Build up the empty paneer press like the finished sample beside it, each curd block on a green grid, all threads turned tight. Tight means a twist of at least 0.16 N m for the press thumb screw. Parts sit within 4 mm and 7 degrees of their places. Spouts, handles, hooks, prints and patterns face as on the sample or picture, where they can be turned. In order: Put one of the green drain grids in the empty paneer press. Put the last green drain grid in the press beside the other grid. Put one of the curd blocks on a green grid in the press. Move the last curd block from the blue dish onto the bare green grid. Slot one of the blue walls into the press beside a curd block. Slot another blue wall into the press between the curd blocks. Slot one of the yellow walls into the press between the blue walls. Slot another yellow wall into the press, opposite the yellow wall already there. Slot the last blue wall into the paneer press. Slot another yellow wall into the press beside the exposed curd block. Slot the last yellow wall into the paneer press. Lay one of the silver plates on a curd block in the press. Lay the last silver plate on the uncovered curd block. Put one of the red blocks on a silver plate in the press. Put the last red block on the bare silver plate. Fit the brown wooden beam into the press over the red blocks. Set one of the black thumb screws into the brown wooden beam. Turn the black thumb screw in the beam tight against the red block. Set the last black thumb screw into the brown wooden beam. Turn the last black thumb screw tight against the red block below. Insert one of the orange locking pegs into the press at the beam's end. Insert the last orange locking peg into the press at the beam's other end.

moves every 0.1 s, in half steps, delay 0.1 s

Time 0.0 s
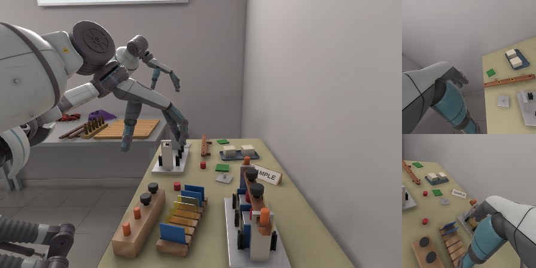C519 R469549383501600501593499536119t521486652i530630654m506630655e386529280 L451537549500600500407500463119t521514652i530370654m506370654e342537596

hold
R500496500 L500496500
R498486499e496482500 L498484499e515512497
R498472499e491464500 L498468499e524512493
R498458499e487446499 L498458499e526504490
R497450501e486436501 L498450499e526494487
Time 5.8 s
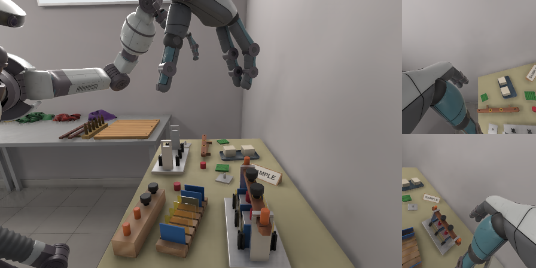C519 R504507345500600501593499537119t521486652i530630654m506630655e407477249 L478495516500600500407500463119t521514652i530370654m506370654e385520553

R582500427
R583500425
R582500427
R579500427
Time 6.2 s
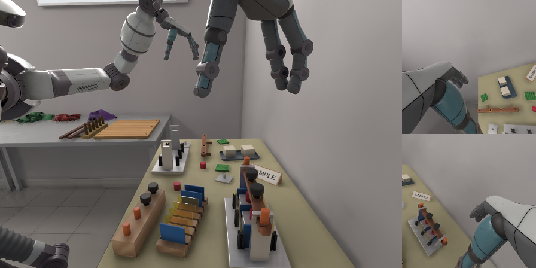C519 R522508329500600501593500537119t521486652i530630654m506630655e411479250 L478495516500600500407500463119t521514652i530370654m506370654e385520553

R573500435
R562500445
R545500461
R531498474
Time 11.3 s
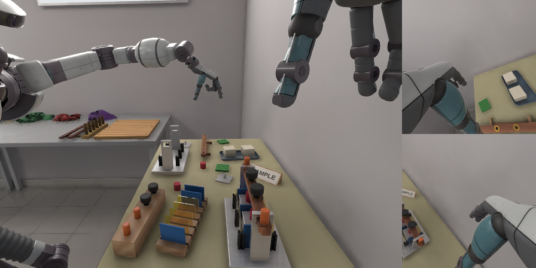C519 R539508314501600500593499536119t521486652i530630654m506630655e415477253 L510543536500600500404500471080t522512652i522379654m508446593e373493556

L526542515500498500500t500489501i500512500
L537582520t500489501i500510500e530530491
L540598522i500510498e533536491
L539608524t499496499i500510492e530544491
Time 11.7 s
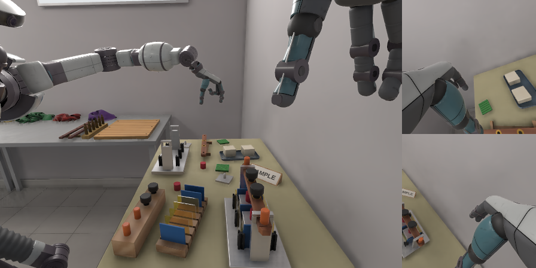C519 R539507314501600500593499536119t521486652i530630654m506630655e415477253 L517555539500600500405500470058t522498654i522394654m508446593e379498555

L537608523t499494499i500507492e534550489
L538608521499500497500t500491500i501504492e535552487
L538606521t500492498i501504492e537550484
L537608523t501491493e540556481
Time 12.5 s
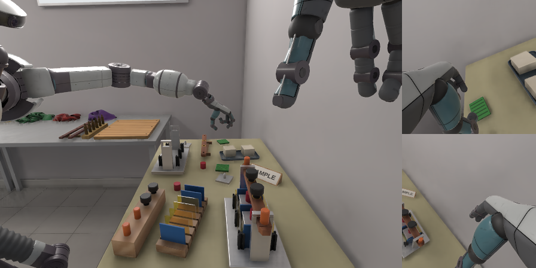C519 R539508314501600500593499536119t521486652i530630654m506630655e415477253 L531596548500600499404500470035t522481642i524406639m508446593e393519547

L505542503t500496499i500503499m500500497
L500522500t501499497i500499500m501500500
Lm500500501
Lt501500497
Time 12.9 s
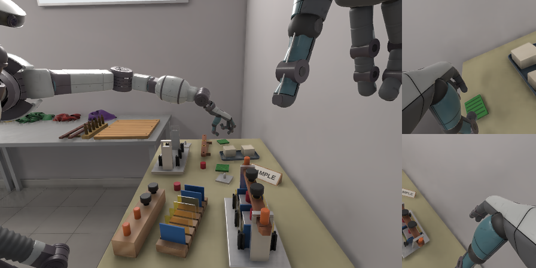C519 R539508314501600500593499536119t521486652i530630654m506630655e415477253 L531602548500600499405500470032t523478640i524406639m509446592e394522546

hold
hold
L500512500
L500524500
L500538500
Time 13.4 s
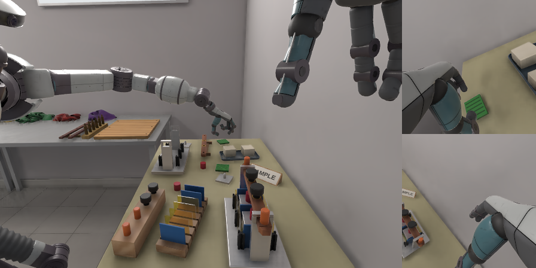C519 R539508314501600500593499536119t521486652i530630654m506630655e415477253 L531604548500600500405500470033t523478638i524405639m508446593e395523546

L502542501
L500540500
L500532500e507510495
L500516500
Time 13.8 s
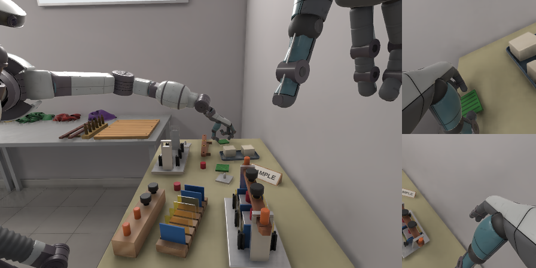C519 R539508314501600500593499536119t521486652i530630654m506630655e415477253 L532612548500600500404500470033t523478638i524405639m508446593e396527545

L500510500
hold
L500502500
hold
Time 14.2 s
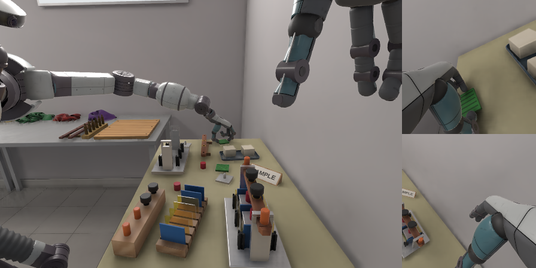C519 R539507314501600500593499536119t521486652i530630654m506630655e415477253 L532613548501600500405500470033t523478638i524405639m508446593e396527545

Lt501497495i501504496
Lt501496495i501505496
Li501505497
Lt499500502i500502500
Lt499498502i500505500m500500497
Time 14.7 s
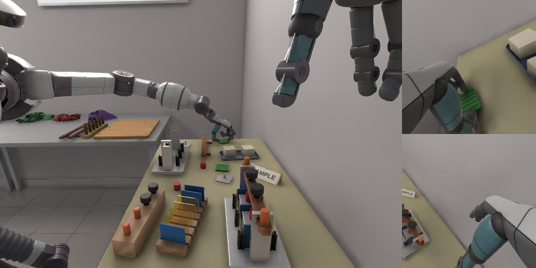C519 R539508314501600500593499536119t521486652i530630654m506630655e415477253 L532613548501600500405500470030t525477635i524406636m508446593e396527545

Lt500494501i501507499m500501496
Lt500492499i501507498
Lm501500496
Lm501500496
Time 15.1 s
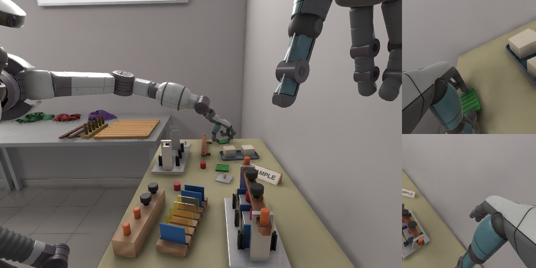C519 R539508314501600500593499536119t521486652i530630654m506630655e415477253 L532613548501600500405500470030t524477636i524407637m508446589e396527545

Lm500500496
Lm500500496
L500498500
L500488500m500500496
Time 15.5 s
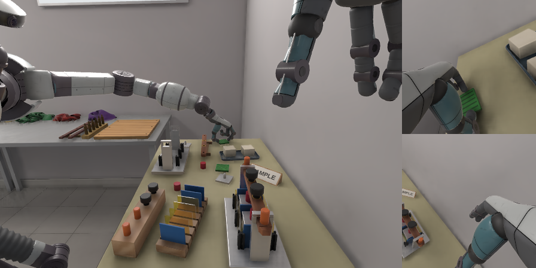C519 R539508314501600500593499536119t521486652i530630654m506630655e415477253 L532613548500600500405500470030t524477636i524407637m509446583e396527545

L500474500
L497452498t501492498m500499497
L489434491500502500500
L469424478500504500500e467454527
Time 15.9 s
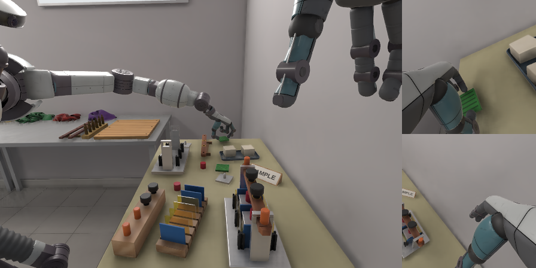C519 R539508314501600500593499536119t521486652i530630654m506630655e415477253 L531605548501600500404501471031t524477637i524407637m509445580e394523547

L450424463500508500500m500499499e453450536
L431432450500510500500e438454541
L423444441499512502500e435464539
L418454438499512502500e434470536
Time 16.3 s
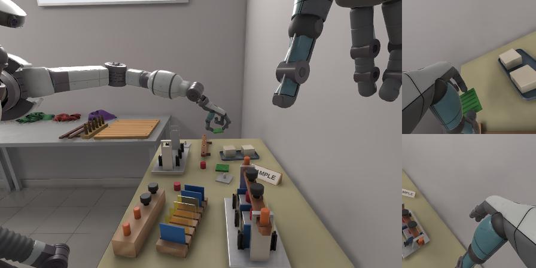C519 R539508314501600500593499537119t521486652i530630654m506630655e415477253 L521592540501600500403501475031t524477637i524407637m509444579e385516553

L417458435499512502500e436474533
L417456435499512502500e435476530
L417454435496512503500e437476527
L418452438496514503500e439474523
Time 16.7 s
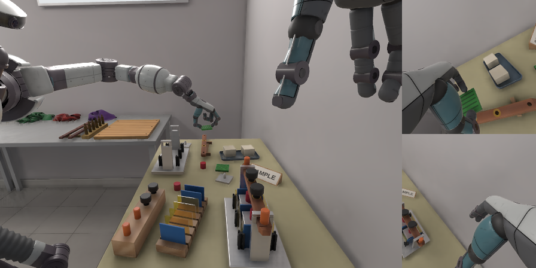C519 R539508314501600500593499536119t521486652i530630654m506630655e415477253 L504583527502600501401502483031t524477637i524407637m509444579e372510559

L416458437498514503500e443476521
L419456436499514502500
L417458435499512502500
L416460437499512502500e448488515
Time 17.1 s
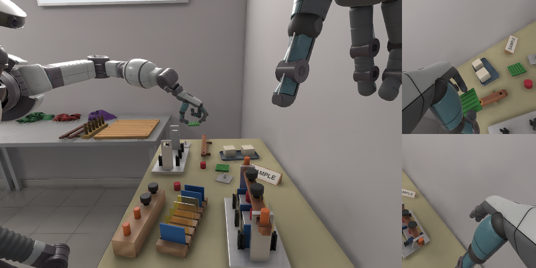C519 R539508314501600500593499536119t521486652i530630654m506630655e415477253 L488574514502600500400502492031t524477637i524407637m509444579e360506564

L415466434498512503500e452484512
R500500500 L417492435498514503500e460496510
L421526440498512503500e467512509
L444566457499508502500e482526508
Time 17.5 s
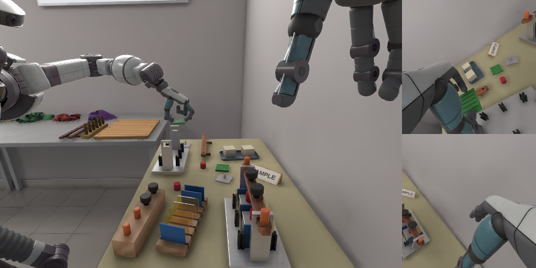C519 R539508314501600500593499536119t521486652i530630654m506630655e415477253 L471570501501600500400501501031t524477637i524407637m509444579e350504566

L469590474499506502500e495532504
L486600488e505538503
L496586495e509536500
L498566499e506528501
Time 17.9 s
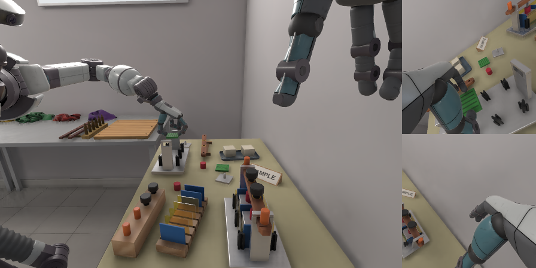C519 R539508314501600500593499536119t521486652i530630654m506630655e415476253 L465588496500600499400500504031t524477637i524407637m509444579e349512567

L498542499e504518500
L500516500
hold
hold
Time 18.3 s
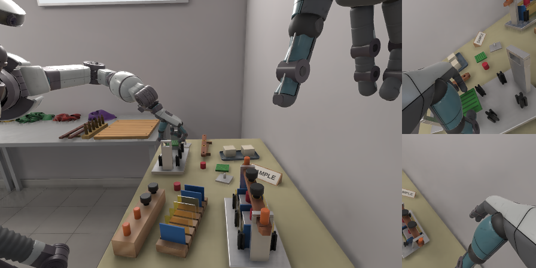C519 R539508314501600500593499536119t521486652i530630654m506630655e415476253 L465594496500600499400500504031t524477637i524407637m509444579e350514567

hold
L501512503498500499500
L501524503496500500500
L498540503
L499548502
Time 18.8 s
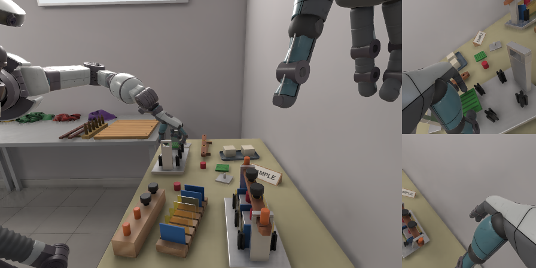C519 R539508314501600500593499536119t521486652i530630654m506630655e415476253 L465598497500600497400500504031t524477637i524407637m509444579e349516567

L500550500
L501546498e510514499
L500534500
L500522500t500494498i501505499
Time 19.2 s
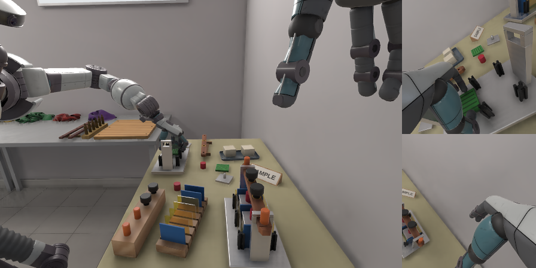C519 R539508314501600500593499536119t521486652i530630654m506630655e415477253 L465608497500600497400500505031t524477637i524407637m509444579e351520567

Lt500498500i500502500
Lt500500501i500500501
L500496500t500501502i500499502
L500496500t499502502i499499502
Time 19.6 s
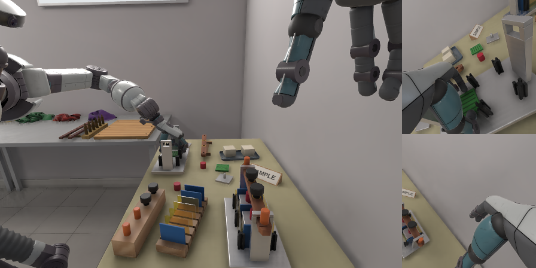C519 R539508314501600500593499536119t521486652i530630654m506630655e415477253 L465608497500600497400501504031t524477637i524407637m509444579e351520567

L500496500t498504505i499496505m500501504
Lt498504505i498496506m500500507
Lt497503504m500500507
Lm500500507
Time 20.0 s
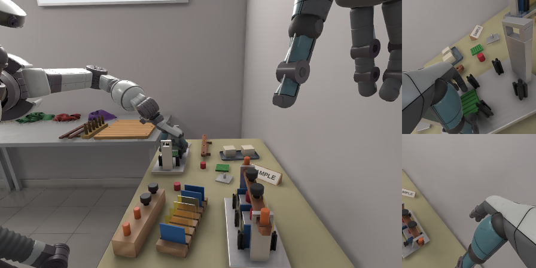C519 R539508314501600500593499536119t521486652i530630654m506630655e415477253 L465608497500600497400501504038t522482642i523403644m509445584e351520567

Lt500500501m500501506
L500492500t503496494i501503494m500501506
L500478500t502496497i500502500m500500503
L506458497500496500500t501500498i500500499m500500502
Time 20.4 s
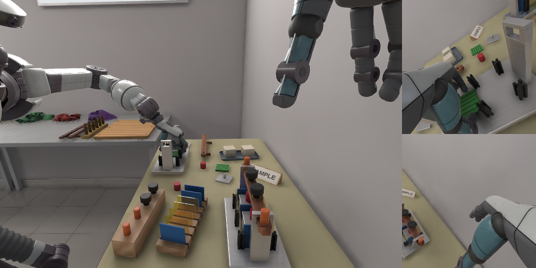C519 R539508314501600500593499536119t521486652i530630654m506630655e415477253 L465606497500600497400501504033t523479640i523405641m509446592e351520567

L514438492500490500500t500501500i500501499
L529430484500480500500t500497499i501504497m500500499e533468491
L543440476500470500500t500499498i500500499m499500500
L555462471502462501500t500497499i500501500m500500499
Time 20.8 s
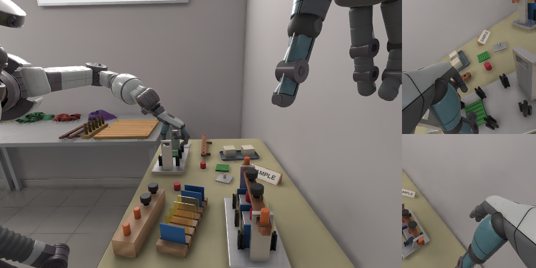C519 R539507314501600500593499536119t521486652i530630654m506630655e415477253 L469595495501600497400501495032t523478640i524407640m509446592e353516566

L556484469502460501500t501501498i500499498m500500501
L558496470502460501500t500500501i500501499m501500500
L557504472502460501500t500501499i500499499m500500501e591502459
L558506470503460499500t500501499e595500452
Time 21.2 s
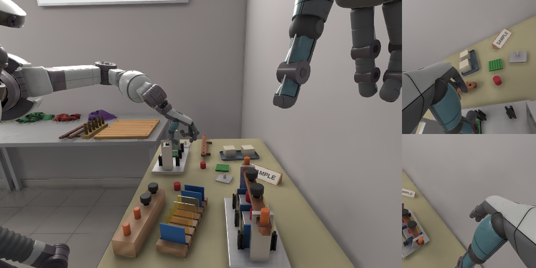C519 R539508314501600500593499536119t521486652i530630654m506630655e415477253 L482592489501600497407500464032t523478639i524406639m509446593e374515559

L556506469503460499500e593502449
L556510469503460499500e589508447
L558508470503460499500e587508443
L556508469502460501500e584510439
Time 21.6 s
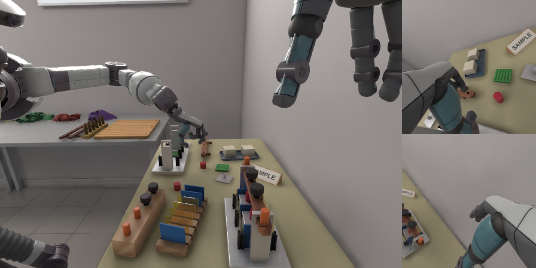C519 R539508314501600500593499536119t521486652i530630654m506630655e415477253 L493593483501600499420500440033t523479637i524405639m509446593e391516549

L556506469502460501500e582510436
L556506469500460500500e575510434
L555510471503460499500e577512428
L557508472503460499500e569512429
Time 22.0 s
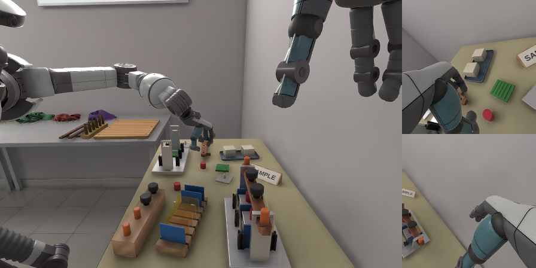C519 R539507314501600500593499536119t521486652i530630654m506630655e415476253 L504594477501600499440500420033t523479637i524405639m509446593e407518536

L556510469502460501500e567516425
L558504470502460501500
L555508471502460501500
L552512472502464501500
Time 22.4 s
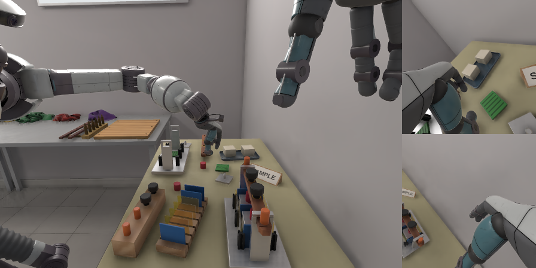C519 R539508314501600500593499536119t521486652i530630654m506630655e415477253 L516596471500600499465499406033t523479637i524405639m509446593e420521520

L548518476501468498500
L536524481501476498500
L521530491501484498500e521516462
L509524496
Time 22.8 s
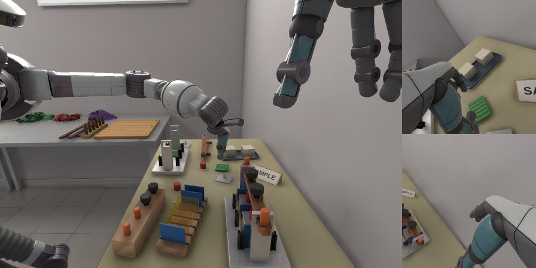C519 R539508314501600500593499536119t521486652i530630654m506630655e415477253 L523601467500600499482499402033t523479637i524405639m509446593e428526508

hold
hold
hold
L500500500
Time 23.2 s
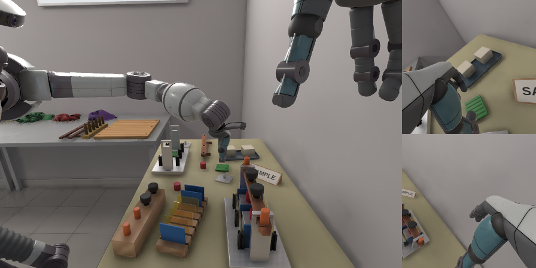C519 R539508314501600500593499536119t521486652i530630654m506630655e415477253 L524602468501600500483500401033t523479637i524405639m509446593e428526507

L500504500
L500514500
L500526500
L500536500
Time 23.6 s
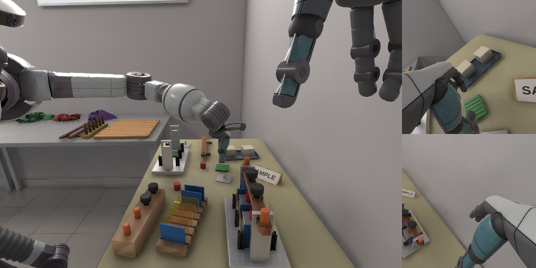C519 R539508314501600500593499536119t521486652i530630654m506630655e415477253 L524604468501600500483500401033t523479637i524405639m509446593e428528507

L500542500
L500540500
L500530500
L500518500
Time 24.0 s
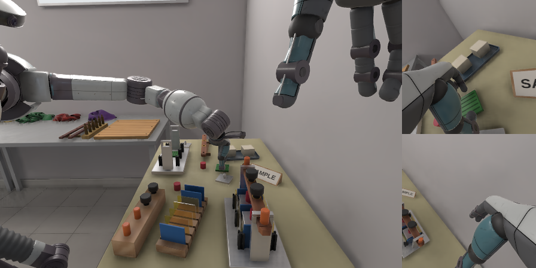C519 R539508314501600500593499536119t521486652i530630654m506630655e415477253 L524612468501600500483500401033t523479637i524405639m509446593e428532506

L498512499
hold
hold
hold
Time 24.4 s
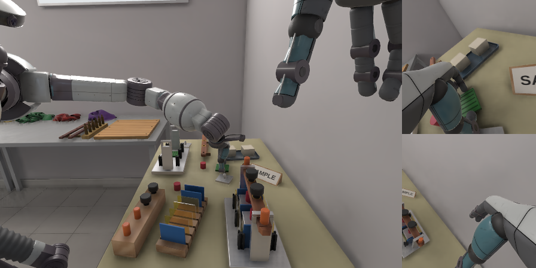C519 R539508314501600500593499536119t521486652i530630654m506630655e415477253 L524613467501600500483500401033t523479637i524405639m509446593e428533506

Lt501496496
Lt501495496
hold
Lt499501502i500503500m500500499
Lt499499502i501507499m500500497
